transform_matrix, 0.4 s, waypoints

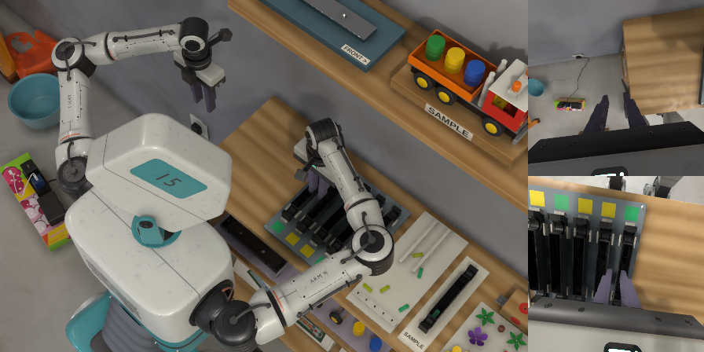R 489 -65 35, 0 0 -100, -3 100 0, 19. L 438 281 132, 0 0 -100, 3 -100 0, 35. Base. Camera -254 -656 1734, 35 37 -86, 70 -71 -2
right matrix: -1.000 -0.027 0.000 0.489 -0.027 1.000 0.003 -0.065 0.000 0.003 -1.000 0.035; gripper: 0.019
left matrix: 0.999 0.032 0.000 0.438 0.032 -0.999 -0.004 0.281 0.000 0.004 -1.000 0.132; gripper: 0.035
base: 0.000 0.000 0.000

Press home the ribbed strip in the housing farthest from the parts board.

right matrix: -1.000 -0.027 0.000 0.493 -0.027 1.000 0.001 -0.064 -0.001 0.001 -1.000 0.026
left matrix: 0.999 0.032 0.001 0.438 0.032 -0.999 -0.004 0.281 0.000 0.004 -1.000 0.132
